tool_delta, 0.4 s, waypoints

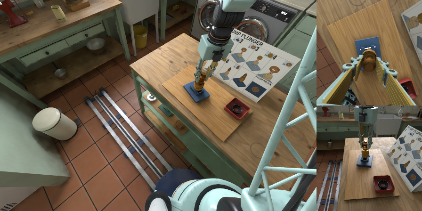R 251 602 533, 0 100 0, 99 0 16, 40. Camera 1578, 0 87 50, 100 0 0

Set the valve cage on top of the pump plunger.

R500500502500500500512
